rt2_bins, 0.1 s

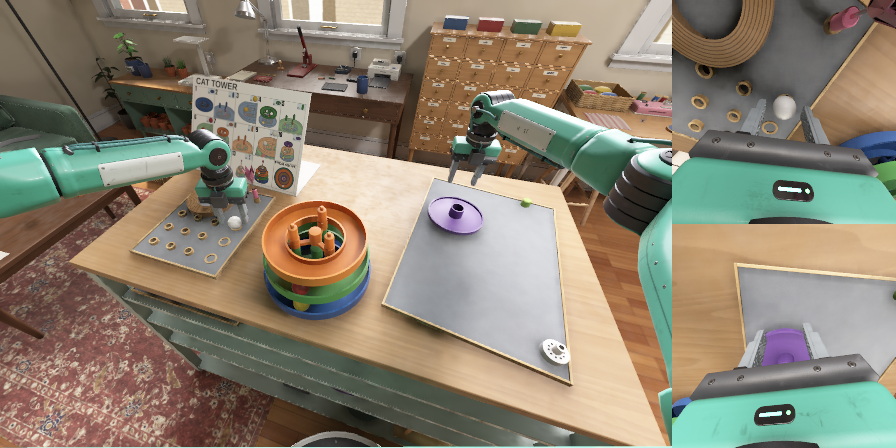R 789 -368 82, 1 1 -100, -20 -98 -1, 54. L 669 277 41, 1 1 -100, 0 -100 -1, 52. Base. Camera 138 0 561, 70 0 -71, 0 -100 0

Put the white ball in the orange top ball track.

0 128 128 128 128 128 128 130 128 128 126 128 128 128 134 128 128 128
